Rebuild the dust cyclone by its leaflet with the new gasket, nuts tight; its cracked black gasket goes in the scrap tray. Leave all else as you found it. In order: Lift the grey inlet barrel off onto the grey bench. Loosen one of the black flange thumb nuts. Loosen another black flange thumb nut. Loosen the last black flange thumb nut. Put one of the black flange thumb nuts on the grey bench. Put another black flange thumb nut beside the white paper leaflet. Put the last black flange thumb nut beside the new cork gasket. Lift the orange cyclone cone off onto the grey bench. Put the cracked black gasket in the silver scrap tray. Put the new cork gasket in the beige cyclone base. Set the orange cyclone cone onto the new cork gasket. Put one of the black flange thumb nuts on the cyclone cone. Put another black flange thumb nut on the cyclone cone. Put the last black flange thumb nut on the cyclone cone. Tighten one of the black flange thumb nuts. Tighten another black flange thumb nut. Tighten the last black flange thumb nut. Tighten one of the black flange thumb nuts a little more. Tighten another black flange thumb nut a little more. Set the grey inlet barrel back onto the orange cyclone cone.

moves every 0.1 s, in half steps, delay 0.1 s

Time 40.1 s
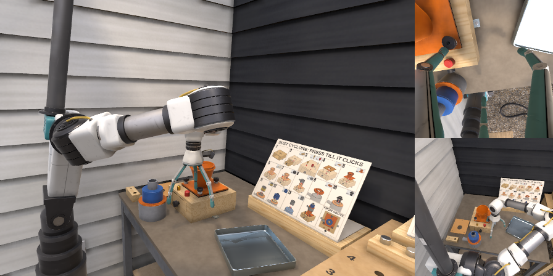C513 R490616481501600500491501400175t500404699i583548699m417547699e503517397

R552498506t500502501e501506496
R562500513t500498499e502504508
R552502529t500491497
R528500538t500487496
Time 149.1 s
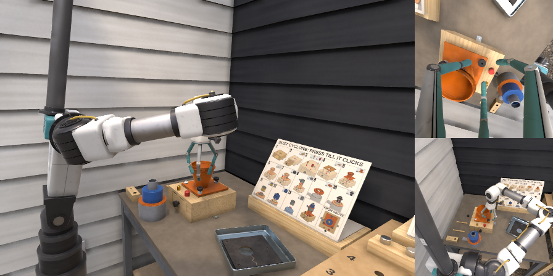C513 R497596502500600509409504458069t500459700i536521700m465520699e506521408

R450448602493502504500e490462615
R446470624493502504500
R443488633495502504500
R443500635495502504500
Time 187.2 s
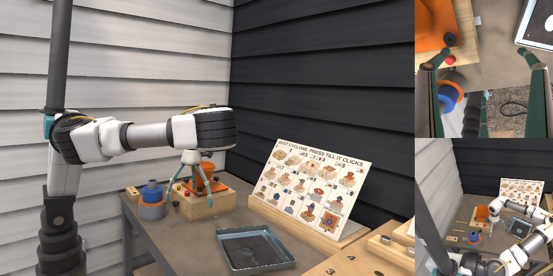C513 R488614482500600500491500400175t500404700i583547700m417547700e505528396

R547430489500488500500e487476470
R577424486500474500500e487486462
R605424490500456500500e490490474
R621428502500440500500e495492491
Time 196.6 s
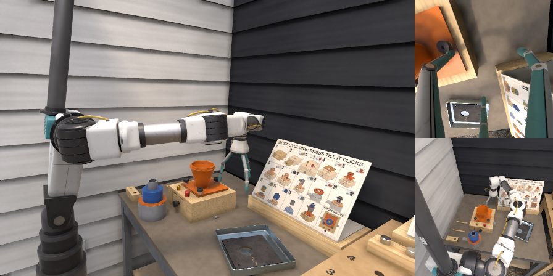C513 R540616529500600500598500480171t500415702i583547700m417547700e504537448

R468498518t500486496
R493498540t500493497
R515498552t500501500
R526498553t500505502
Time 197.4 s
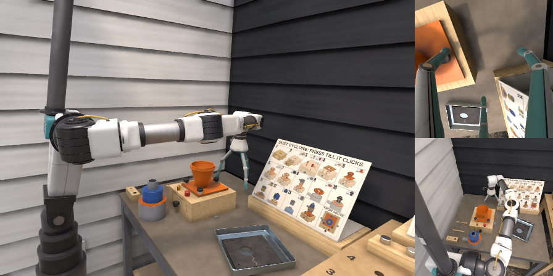C513 R542616537499600499598501481175t500406700i583547700m417547700e501538457

R480496445t500499500
R473498435t500495498e525486422
R472500448t500489497
R479498471t500487496
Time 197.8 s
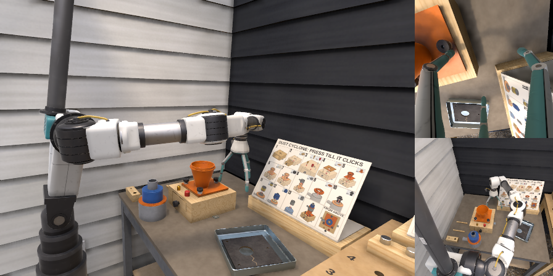C513 R541616529500600500598500480172t500413702i583547700m417547700e505537448

hold
Rt500501500
hold
hold
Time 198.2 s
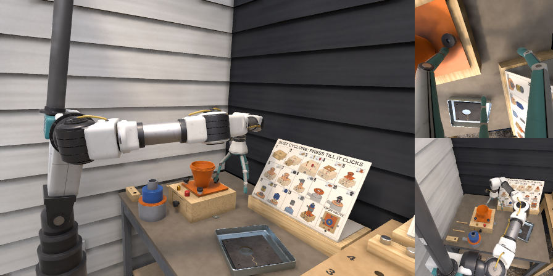C513 R539616527500600500598500481175t500404699i583547700m417547700e506536444

R481496507
R469498515
R475498530
R496498543
R515498552
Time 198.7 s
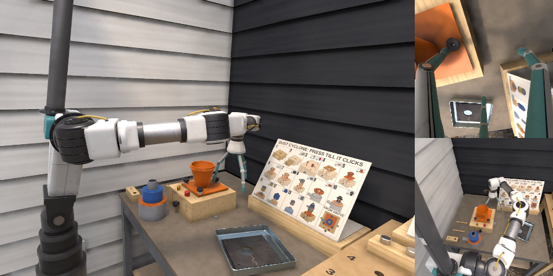C513 R536616529500600500598500481175t500404699i583547700m417547700e505536445

R527498557
R537496541t500507503
R542498515t500511504
R524498483t500510504
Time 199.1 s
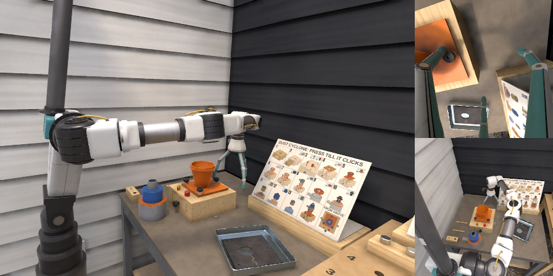C513 R539616537499600500598501482175t500398697i583547700m417547700e502538455

R499498461t500505502
R479496448t500500499
R465498443t500496498
R451500460t500490497
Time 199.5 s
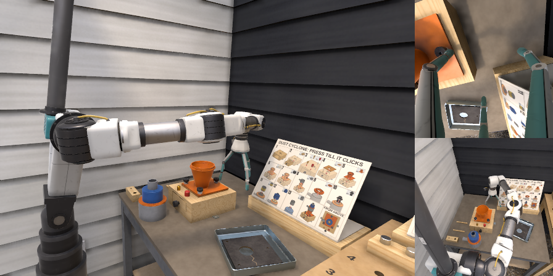C513 R542616533500600500598500480171t500414703i583547700m417547700e503537452

R442498487t500486496
R461496517t500486496
R493496540t500491497
R520498557t500501500
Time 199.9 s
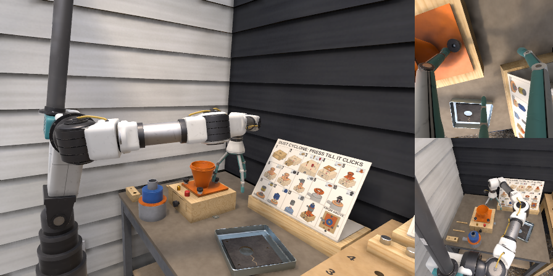C513 R535616529500600500598500481175t500402699i583547700m417547700e505536445

R533500563t500504501
R545498541t500507503
R552498508t500509503
R528498475t500503501
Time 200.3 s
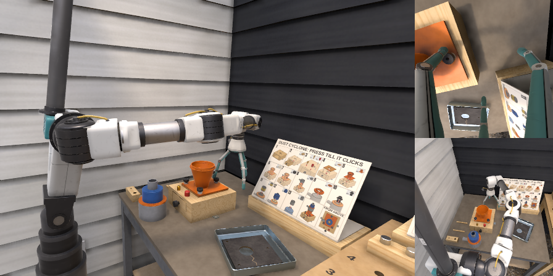C513 R539616538499600500598501481175t500403699i583547700m417547700e501538457

R496496457t500500499
R471496442
R460496434
R444498456t500492499
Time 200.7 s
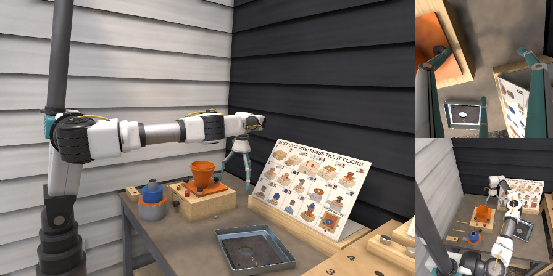C513 R543616534500600500598500480175t500409701i583547700m417547700e503538452

R437496491t500489498
R464496525t500494499
R498498542t500501500
R523498558
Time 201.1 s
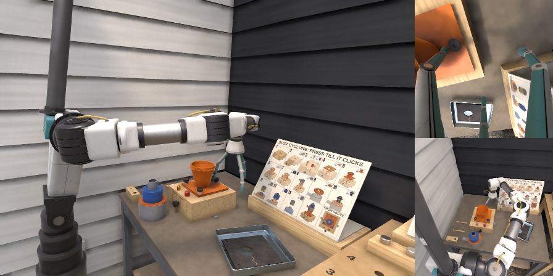C513 R536616528500600500598500481175t500402700i583547700m417547700e506536444

R529498565
R524496555t500506502
Rt500509503
R503498512t500504501
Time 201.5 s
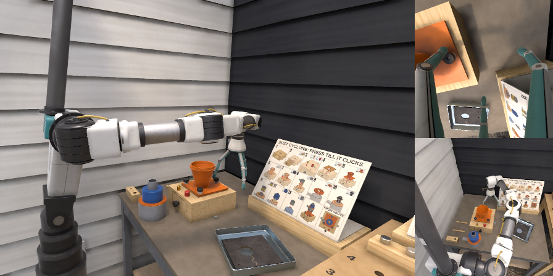C513 R539616538499600499598501481175t500403699i583547700m417547700e501538457

Rt500500499
hold
Rt500498500
Rt500503501i498499500m502499500
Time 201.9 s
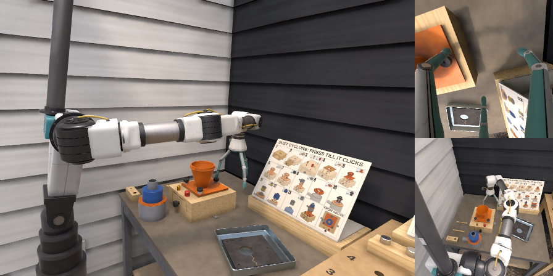C513 R540616539500600500598500481175t500405699i583547700m417547700e500539459

R498494501t500510501i493496500m507497500
R498490501t500511500i490495500m510495500
R496484501t500510499i491495499m509495499
R496480501t500510499i491495499m509495499
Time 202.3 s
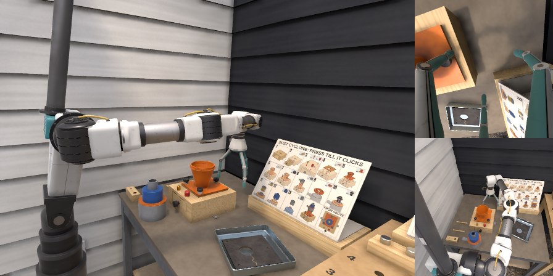C513 R540615539500600500598500481156t500416700i573542700m427543700e500539459

R496474499t500511500i491495500m509494500
R494470500t500512500i489494500m511494500
R485466500498500501500t500512500i489494500m511494500
R476466503497498503500t500512500i490494500m510494500
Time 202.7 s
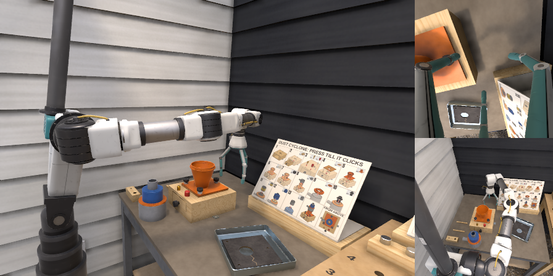C513 R539612539500600500598500481126t500431700i561535700m440535699e500537459

R460470505491496507500t500512500i490494500m510494500
R448476507486496510500t500512500i489494500m511494500
R438484508481494514500t500512500i490494500m510494500
R431492507478494517500t500512500i490494500m510494500
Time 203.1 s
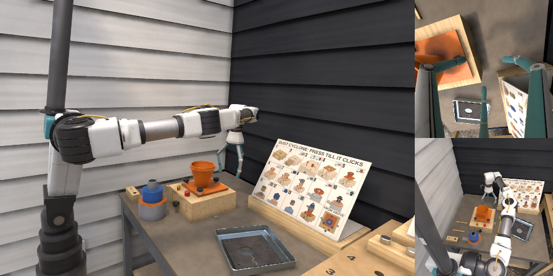C513 R534608540496600495598503482095t500447699i547527699m453527699e499535461

R433498505478492517500t500512500i490494500m510494500
R436504502479494514500t500512500i490494500m510494500
R446508499485494513500t500512500i490494500m510494500
R453512495488496510500t500512500i490494500m510494500
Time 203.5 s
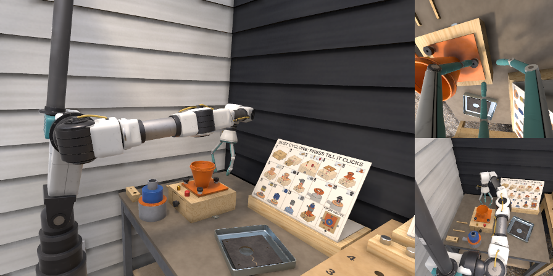C513 R523608540488598484598510485065t500463700i535520699m466520699e494536470

R462514492t500505500i490494500m510494500
R468518490t500504500i496497500m504498500
R476520490t500501500i499500500
R485524490t500506499i495497499m505497499
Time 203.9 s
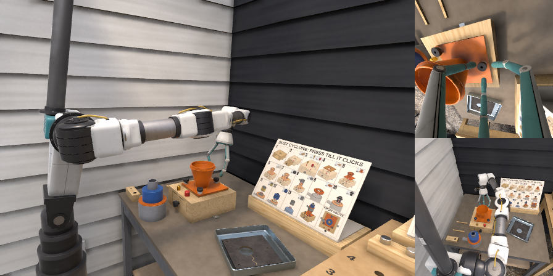C513 R518610539485597480598512486044t500472700i525514699m475514699e494538471

R490522493t500501500i498499500m502499500
R492520494t500503499i496498499m504498499
R493514496t500498501i501501501m499500501
R495512497
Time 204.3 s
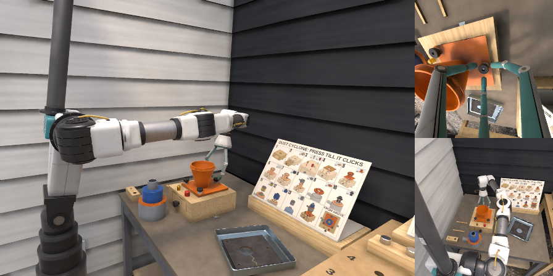C513 R516614538485597480598513486037t500476699i522513699m478513699e495539469

R495508497
hold
R498502499
hold
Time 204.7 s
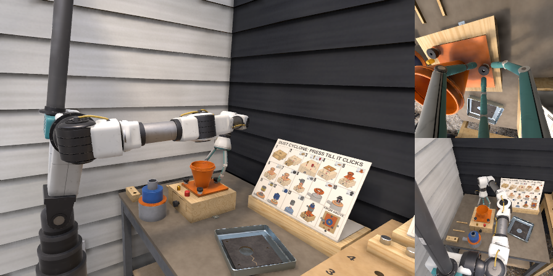C513 R516616538485597480598513486040t500474700i523514700m477513700e496540468

hold
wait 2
Rt500507500i494496500m506497500
R496498499t500512500i490494500m511494500
Rt500513500i489493500m512494500
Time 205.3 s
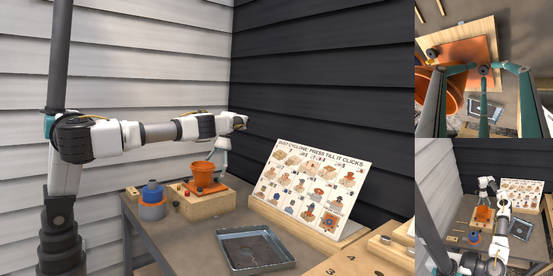C513 R516616537485597480598513486040t500474700i523513700m477513700e496540468

R496496499500502500500t500505498i494496498m506496498
R498498499500516500500t500518492i478487489m523487489
R499498498498534501500t500528487i465480481m535479481
R501496496500552500500e509504487
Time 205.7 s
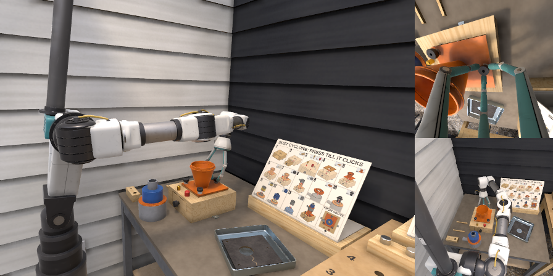C513 R516616537485597480598513486023t500482700i516509700m484509700e496540468

R501496496500564500500t500529488i464480482m536479481
R501494496500568500500t500532486i459478478m540476477
R501494496500568500500t500536483i455476474m544474473
R501494498500560500500t500538482i452475472m545473472
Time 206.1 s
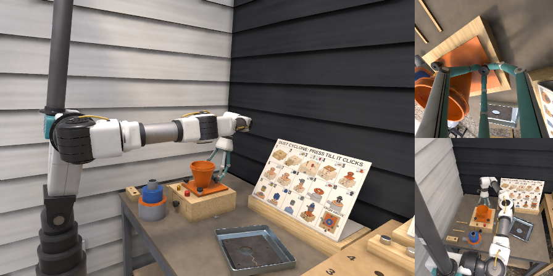C513 R516616537479597485589513456020t500484699i516508699m486509699e498541464

R501494498500550500500
R499494498500536500500
R499494498501524502500
hold
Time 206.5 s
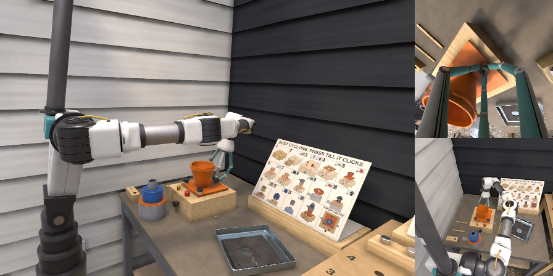C513 R516616537476597492573512433020t500484698i515508699m486509699e500541459

hold
Ri452476472m544471472
R500494500500502500500
hold
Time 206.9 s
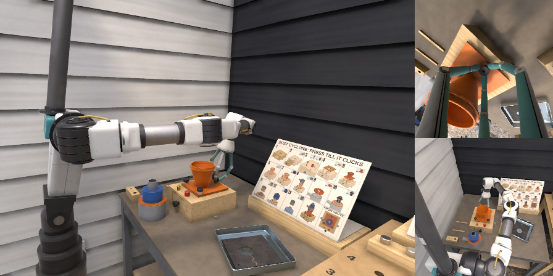C513 R516616537475597494570513429020t500484698i516507699m487509699e501541458

hold
Rt500529488i462482481m534477481
R500494500498502501500t500510496i486494495m512492495
Rt500499500i500500501m499500500
Rt500499500i501501500m499501500
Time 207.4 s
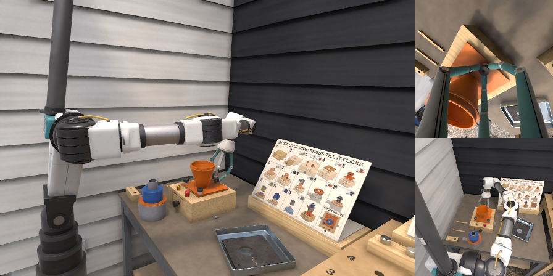C513 R516616537475597494569513429021t500483699i516507699m486509699e501541458

R498496501500500500500t500499500i501501500m499501500
R498498501500494500500t500499499i501501499m499501499
R496498501500462500500t500496500i504503500m495503500
R495498504500426500500t500494500i504504500m493503500
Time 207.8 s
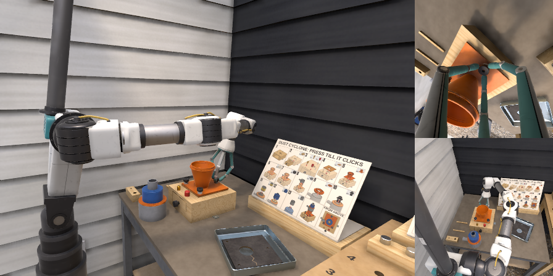C513 R516616537475597493569513429026t500480699i518508699m484510699e501541459

R491498507500398500500t500494501
R490498507500390500500t500498500m498500500
R491496505500416500500
R494496502t500501500i501501500
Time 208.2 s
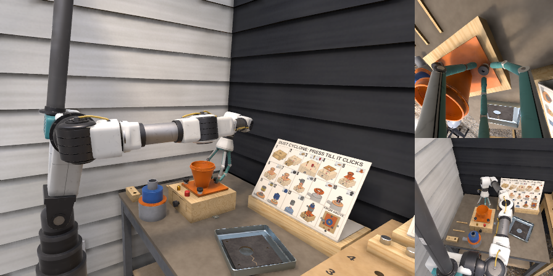C513 R516616537480597484593513466039t500473699i522512699m477513699e497541466

hold
hold
hold
hold
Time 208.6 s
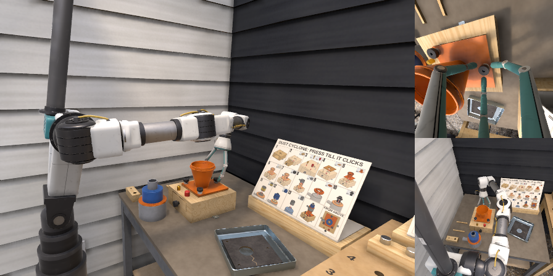C513 R516616537484597480598513486039t500474699i523513699m478513699e495540468

Rt500502500i498499500m502499500
Rt500508500i493496500m507496500
Rt500511500i490495500m510494500
R498498499499502498500t500511500i490495500m510494500
R498498499499516498500t500505498i494496498m506496498
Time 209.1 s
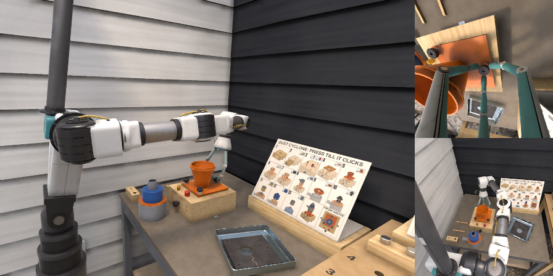C513 R516616537484597480598513486025t500481700i517510699m484509699e495540468

R499498498499534498500t500517492i478487489m522487489
R501498496500552500500t500529486i463479479m537479479
R501498496500562500500t500534485i458478477m541476476
R501496496500568500500m539475476
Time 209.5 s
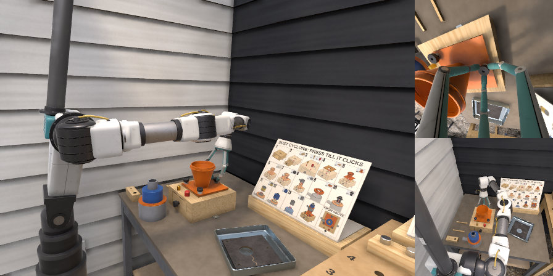C513 R516616537482597482595512473020t500483698i516506698m487509699e496541467

R501496496500568500500t500536483i452481474m541471473
R501496496500560500500i451483474m539468474
R501494498500550500500i449486474m537466475
R501494498500536500500i450492476m535463475
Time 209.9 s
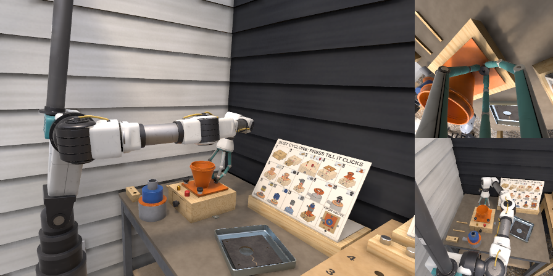C513 R516616537477597489580512442019t500484697i517499697m491513697e499542462

R502494499500524500500i449495476m533461475
R502496499502514499500i448497476m532459474
hold
Ri448499476m532457473
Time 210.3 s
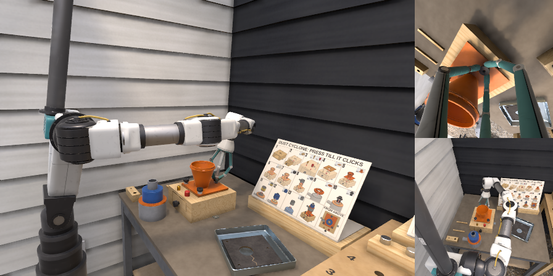C513 R516616537476597492570512430019t500485697i517498697m492514697e500542459

Rt501535484i447500476m531456474
R500494500
Rt501536483i447502476m531455473
Rt501527488i458498482m529467480
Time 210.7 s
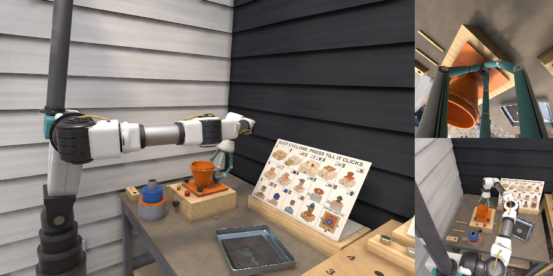C513 R516616537476597493569513429019t500484697i517498697m491513697e501542458

Rt500510497i487498496m510489496
R500494500500502500500t500499500i501499500m501500500
Rt500499500i501500500m499501500
Rt500499500i501501500m499501500
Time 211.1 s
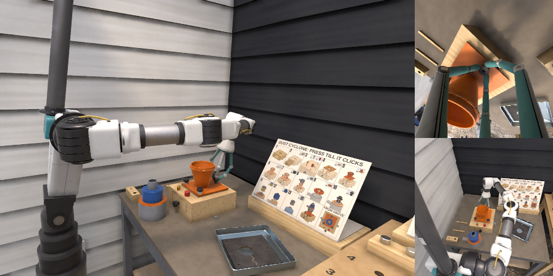C513 R516616537476597493569513429021t500483698i518499697m490513698e501542458

R500488500t500499500i501502500m499501500
R502478499t500496500i505506501m494502500
R507462496t500493500i504509501m491500500
R511448488500502500500t500494501i503509502m492499501e499472498
